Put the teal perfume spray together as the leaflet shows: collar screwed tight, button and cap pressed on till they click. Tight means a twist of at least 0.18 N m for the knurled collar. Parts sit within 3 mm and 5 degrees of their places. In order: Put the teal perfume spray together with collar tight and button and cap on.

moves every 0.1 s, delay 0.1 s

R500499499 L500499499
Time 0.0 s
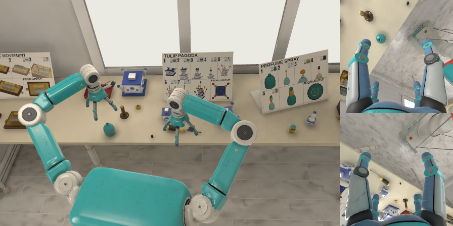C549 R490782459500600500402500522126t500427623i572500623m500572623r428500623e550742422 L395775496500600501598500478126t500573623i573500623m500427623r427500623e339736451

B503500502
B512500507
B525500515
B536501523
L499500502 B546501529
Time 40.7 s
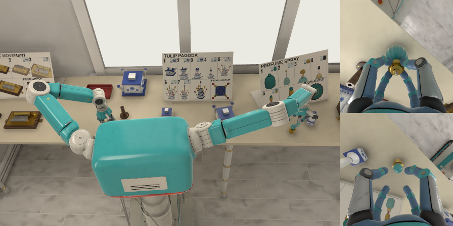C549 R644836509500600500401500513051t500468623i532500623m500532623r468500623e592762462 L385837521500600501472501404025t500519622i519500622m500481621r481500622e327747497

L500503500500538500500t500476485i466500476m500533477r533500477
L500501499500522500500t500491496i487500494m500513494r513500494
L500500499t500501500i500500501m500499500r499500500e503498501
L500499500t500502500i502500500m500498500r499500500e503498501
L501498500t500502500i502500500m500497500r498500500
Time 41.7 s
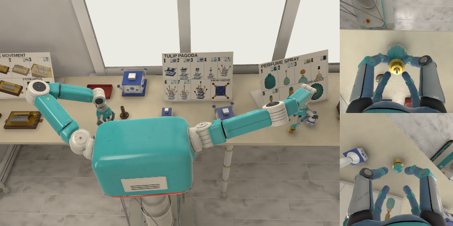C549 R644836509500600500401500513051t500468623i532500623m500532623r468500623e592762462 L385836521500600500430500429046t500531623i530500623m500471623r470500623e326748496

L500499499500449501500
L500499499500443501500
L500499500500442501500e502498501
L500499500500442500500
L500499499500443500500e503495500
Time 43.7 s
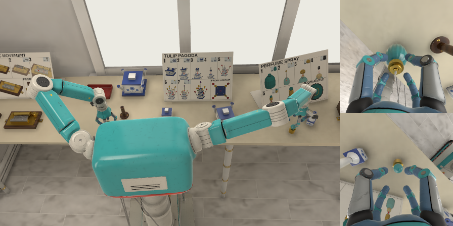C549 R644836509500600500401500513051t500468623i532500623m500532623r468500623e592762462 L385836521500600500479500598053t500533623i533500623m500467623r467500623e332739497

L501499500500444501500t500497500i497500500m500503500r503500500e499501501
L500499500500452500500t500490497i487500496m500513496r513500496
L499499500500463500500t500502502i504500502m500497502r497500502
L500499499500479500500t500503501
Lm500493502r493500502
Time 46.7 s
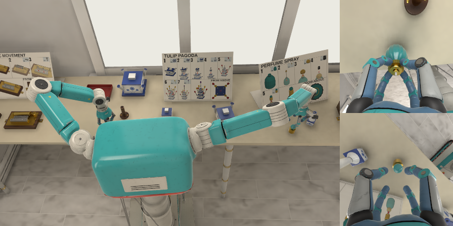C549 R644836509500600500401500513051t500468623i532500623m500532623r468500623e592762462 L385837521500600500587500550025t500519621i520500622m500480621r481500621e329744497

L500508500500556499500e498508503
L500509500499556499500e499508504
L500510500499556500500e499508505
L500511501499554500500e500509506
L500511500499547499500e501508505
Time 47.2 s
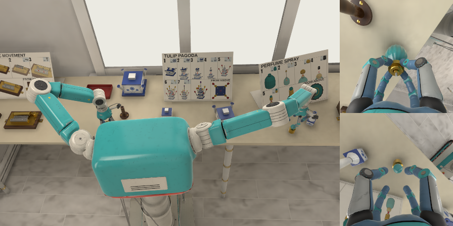C549 R644836509500600500401500513051t500468623i532500623m500532623r468500623e592762462 L385837521499600501588501452025t500519621i519500621m500480621r481500621e328746497

L500511500499538499500
L500510500499533499500
L500510500499531499500
L500510500499530500500
L500510500500530500500e503505505
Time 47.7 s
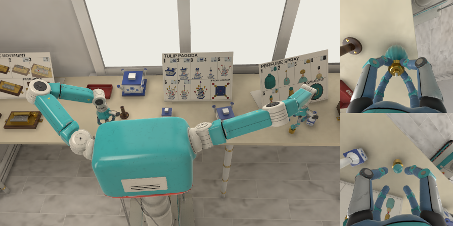C549 R644836509500600500401500513051t500468623i532500623m500532623r468500623e592762462 L385838521500600501540501408025t500519621i519500621m500481621r481500621e327747497

L500510500499530499500e502503504
L500510500499530499500
L499511499499530500500
L499510498499528500500
L499510498499518500500
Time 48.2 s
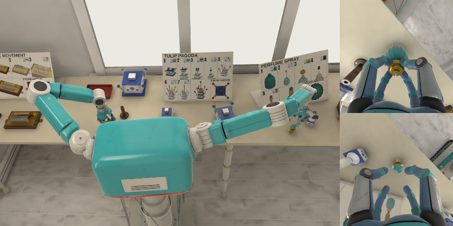C549 R644836509500600500401500513051t500468623i532500623m500532623r468500623e592762462 L385838522500600501487501401025t500519621i519500621m500481621r481500621e327747497

L498511497499508500500
hold
hold
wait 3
L498504498
L498499498t500477487i467500478m500532479r533500478
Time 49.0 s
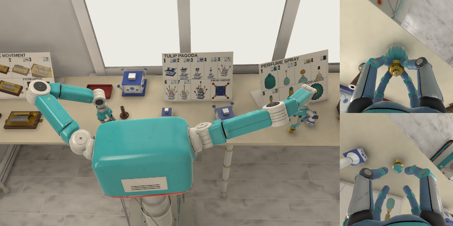C549 R644836509500600500401500513051t500468623i532500623m500532623r468500623e592762462 L386838522501600502477502403025t500519621i520500621m500481621r481500621e327748497

L498499498t500492497i487500495m500513495r513500495
L499499498t500501500i499500500m500500501r499500500
Lt500502500i501500500m500499500r498500500
Lt500503499i502500499m500498499r498500499
Lt500503499i503500499m500497499r497500499
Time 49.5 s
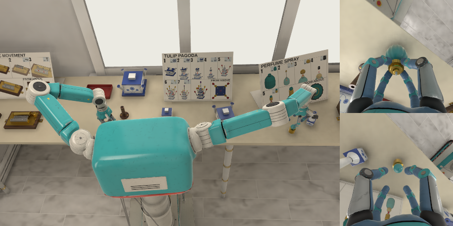C549 R644836509500600500401500513051t500468623i532500623m500532623r468500623e592762462 L385837521501600501476501403030t500522622i522500623m500478622r479500622e327748497

Lt500506501i507500500m500493500r492500501
Lt500506502i508500501m500492501
Li505500501m500494501r494500501
Lt500503501m500497501
L500497500
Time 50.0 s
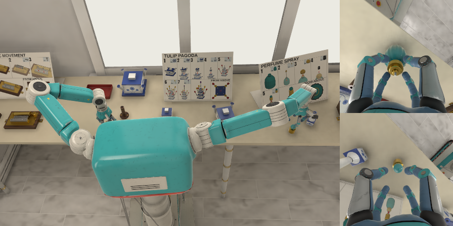C549 R644836509500600500401500513051t500468623i532500623m500532623r468500623e592762462 L385837521500600500476500403045t500529623i530500623m500470622r471500623e327748497

L500487500
L500476500t500496500i497500500m500503500r503500500
L503468498t500495500i496500500m500504500r504500500e500484489
L507467497m500504500e504482492
L522469495t500499500i499500500m500501500r501500500
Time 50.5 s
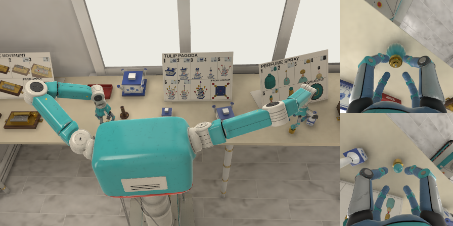C549 R644836509500600500401500513051t500468623i532500623m500532623r468500623e592762462 L385829521500600500476501403042t500527623i528500623m500471623r472500623e326743493

L538474493t500492497i489500496m500512496r511500496
L553481490499500501500t500499500i498500500m500502500r502500500
L561488488t500494498i492500498m500508498r508500498e553484528
L564496487t500503501i503500502m500497502r497500502e560487527
L563503487t500503501e563495525
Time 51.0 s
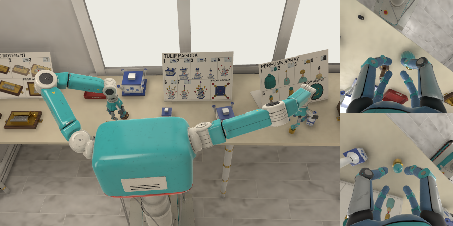C549 R644836509500600500401500513051t500468623i532500623m500532623r468500623e592762462 L408817517500600500476500403030t500522622i521500621m500478622r478500621e343735502

L560516488499500500500e563504524
L554530490e562513522
L545542491e556522520
L535547492e548527516
L525540494e536525511
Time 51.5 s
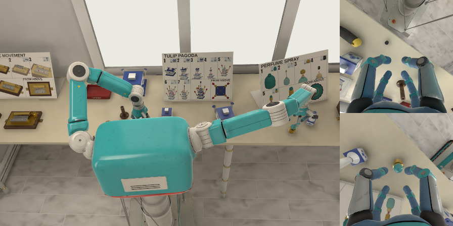C549 R644836509500600500401500513051t500468623i532500623m500532623r468500623e592762462 L438829511499600499476498403035t500524623i524500623m500476623r476500623e376738514

L517528496e524520507
L509514498e513511503
L502504499
hold
hold
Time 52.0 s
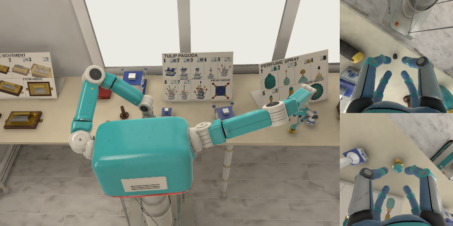C549 R644836509500600500401500513051t500468623i532500623m500532623r468500623e592762462 L447842509499600499476499403035t500524623i524500623m500476623r476500623e388746517

hold
hold
L501510501t500495500i496500500m500505500r505500500
L502520501
L501524501t500495500i495500500m500505500r505500500
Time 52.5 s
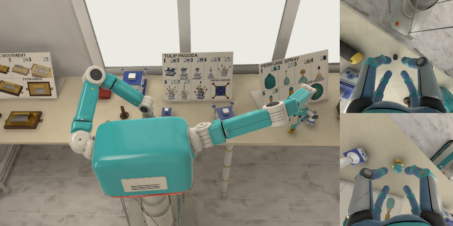C549 R644836509500600500401500513051t500468623i532500623m500532623r468500623e592762462 L447846510500600499476499403031t500522623i523500623m500478623r478500623e389747518

L501521501501500500500t500498499i497500499m500503499r503500499
L500518500t500495498i492500497m500508497r508500497
L500513499t500499499i498500499m500502499r502500499
L500507500t500496499i495500498m500506498r505500498
Lt500495498i492500497m500508497r508500497
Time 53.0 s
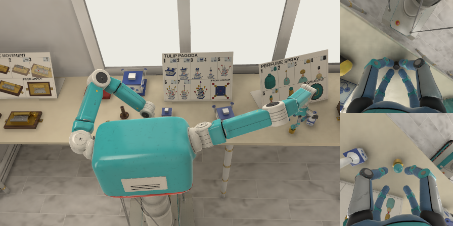C549 R644836509500600500401500513051t500468623i532500623m500532623r468500623e592762462 L447856510499600499476499403019t500517622i516500621m500485622r485500621e392755520

Lt500495498
Lt500501502i503500503m500498503r498500503
Lt500502502i503500502m500497502r497500502
Lt500498499i497500498m500503498r503500498
Lt500493497i490500495m500510495r510500495
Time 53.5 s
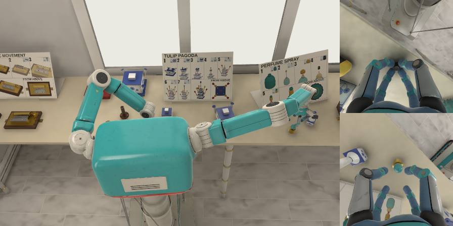C549 R644836509500600500401500513051t500468623i532500623m500532623r468500623e592762462 L447856510500600499476499403015t500515622i515500622m500487622r486500622e392755520

Li491500496r509500496
Lm500507497
hold
hold
L500488499t500492496i488500494m500511494r512500494
L499476499t500490494i486500492m500514492r514500492e495481495
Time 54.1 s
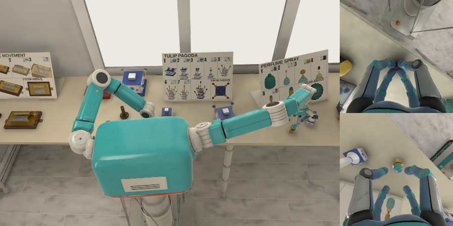C549 R644836509500600500401500513051t500468623i532500623m500532623r468500623e592762462 L447856510499600499476499403010t500513622i512500621m500490621r489500621e392755520

L494468501i486500492e487476494
L487464502500499500500
L479456503500498500500i486500492r514500492
L473450505500497500500
L466451506500496500500
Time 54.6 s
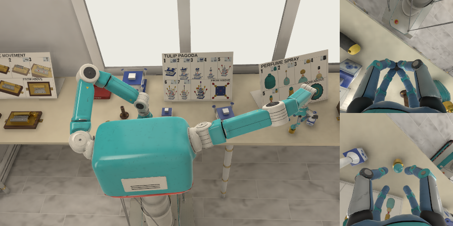C549 R644836510500600500401500513051t500468623i532500623m500532623r468500623e592762462 L440836512500600500478500402009t500513621i511500621m500491620r489500621e383743516

L459455507500495500500e448475480
L452465508500495500500e445481477
L447475509500495500500e443490476
L443486510500496500500e443500475
L441493511500496500500e445506473
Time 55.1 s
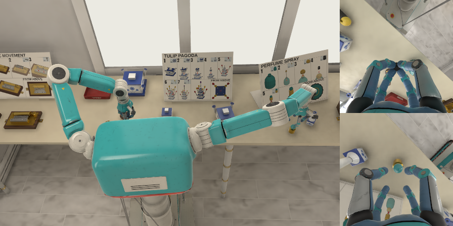C549 R644836509500600500401500513051t500468623i532500623m500532623r468500623e592762462 L415817516501600500487500401009t500513621i511500621m500491620r489500621e354732505

L442498510500496501500e449510472
L446501509500496501500e457511473
L459505507
L473507504500499500500
L487505502
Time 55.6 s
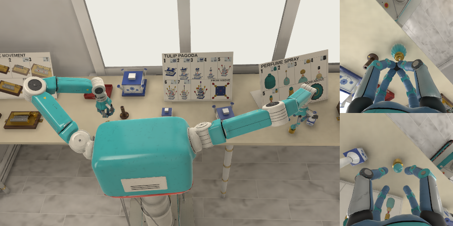C549 R644836509500600500401500513051t500468623i532500623m500532623r468500623e592762462 L388818521501600500492500400009t500513621i511500621m500491620r489500621e328737491

hold
L500498500501499501500
hold
L500499499500500500500
hold
hold
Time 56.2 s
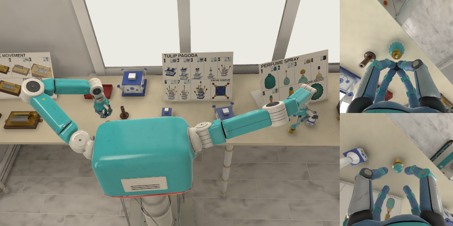C549 R644836509500600500401500513051t500468623i532500623m500532623r468500623e592762462 L386819521500600500493500400009t500513621i511500621m500491620r489500621e326738490

L500508501
L499517502
L499520502
L499518501
L500513499
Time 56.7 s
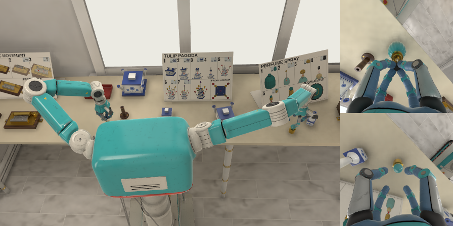C549 R644836509500600500401500513051t500468623i532500623m500532623r468500623e592762462 L386826522500600500493500400009t500513621i511500621m500491620r489500621e327741492

L500508499e503501504
L500506499
L500506499
L500508499i486501492m500512493r514501491
L499509499
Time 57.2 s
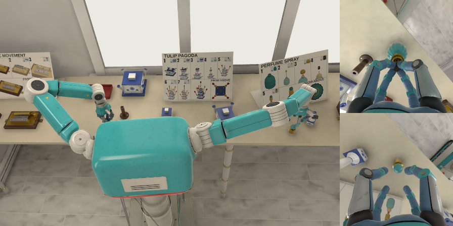C549 R644836509500600500401500513051t500468623i532500623m500532623r468500623e592762462 L386830523500600501493501400008t500512621i511500620m500490620r490500620e327742494

L499508499
L500504499t500492496i486501492m500513492r513501493
hold
hold
hold
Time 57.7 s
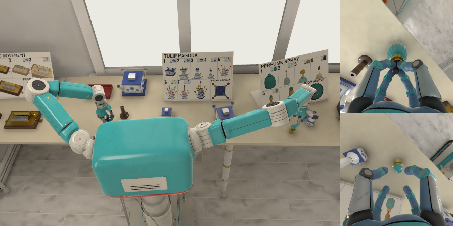C549 R644836509500600500401500513051t500468623i532500623m500532623r468500623e592762462 L386832522500600501493501400008t500512620i511500620m500490620r490500620e328743495

L500504499
L500505499
L499506499
L499504500
L499503500
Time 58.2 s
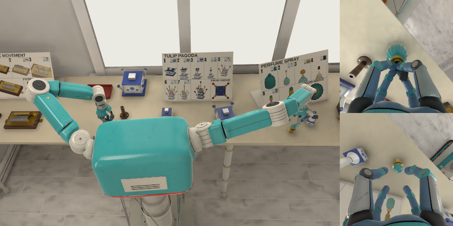C549 R644836509500600500401500513051t500468623i532500623m500532623r468500623e592762462 L386833522500600501493501400001t500508619i508500619m500494618r492500619e328744496

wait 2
L499502500
L499501500
L499500500
L500498500
L500497500
L500496500
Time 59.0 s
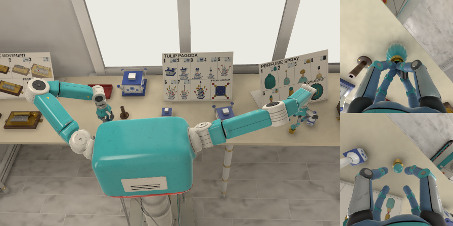C549 R644836509500600500401500513051t500468623i532500623m500532623r468500623e592762462 L386833522500600500493500400001t500509619i508500619m500494618r492500619e328744495

L500495500i489500494
L500494499m500508495
L500494499t500494497m500508496
L500496500t500500501i497500499m500503500r504500499
L500496500t500499500i495500497m500505498r505500497
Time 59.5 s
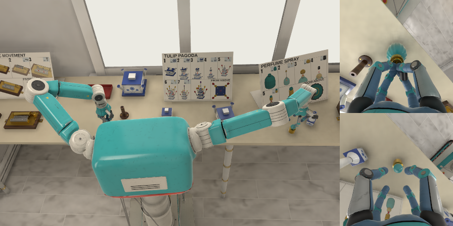C549 R644836509500600500401500513051t500468623i532500623m500532623r468500623e592762462 L386831522500600501493501400000t500506618i506500618m500496618r495500618e327743495

L500495499t500505504i505500504m500495505r495500504
Lt500502504i502500504m500497504r498500504
hold
Lt500499500i497500499m500503499r503500499
Lt500492495i488500493m500512493r512500493
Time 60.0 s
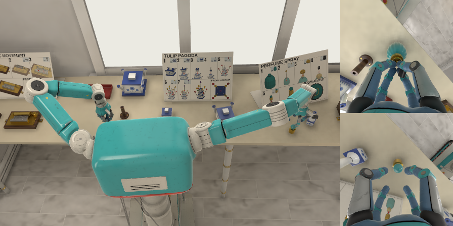C549 R644836509500600500401500513051t500468623i532500623m500532623r468500623e592762462 L386830522500600501493501400006t500510623i510500623m500491623r490500624e327743494

L500498500t500488494i483500490m500517490r517500490
L502492500t500489494i484500490m500516490r517500490
L505486501t500491495i484500490m500517490r516500490
L514489503t500502501i499500500m500502500r501500500
L523496504t500497498i492500496m500508495r507500496e520494515
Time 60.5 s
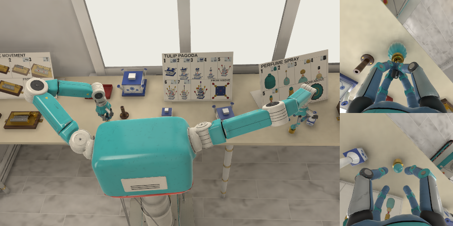C549 R644836509500600500401500513051t500468623i532500623m500532623r468500623e592762462 L386827523500600501493501400000t500505621i507500621m500494622r495500621e328741494

L528500505t500503502i502500501m500498501r497500501
L528502506i501500501
L522503504
L511501502
hold
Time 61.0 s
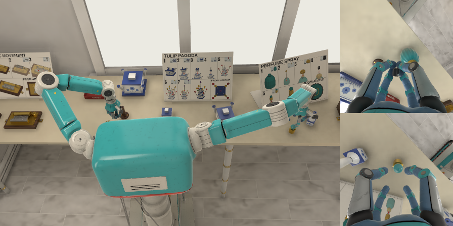C549 R644836509500600500401500513051t500468623i532500623m500532623r468500623e592762462 L400827525500600500493500400005t500509623i509500623m500491623r491500623e339740503

hold
L508503501
L516508503
L524512504
L528514505
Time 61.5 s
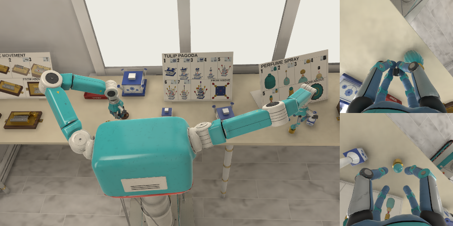C549 R644836509500600500401500513051t500468623i532500623m500532623r468500623e592762462 L404829526500600500493500400005t500509623i509500623m500491623r491500623e343741506

L530516505
L530518505e534512518
L528521505500500500500e532513516
L524524504
L517527503500500500500
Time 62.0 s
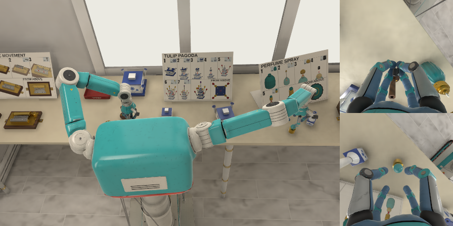C549 R644836509500600500401500513051t500468623i532500623m500532623r468500623e592762462 L419839530500600500493500400005t500509623i509500623m500491623r491500623e359747516

L509527502
L504523500
L501517499
L500513499
L500510499
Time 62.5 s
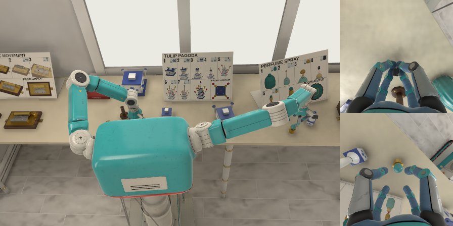C549 R644836509500600500401500513051t500468623i532500623m500532623r468500623e592762462 L424853531500600500493500400005t500509623i509500623m500491623r491500623e366757520

L500505500
Lt500504500i504500500m500496500r496500500
L500499499t500511500i511500500m500489500r489500500
Li510500500
hold
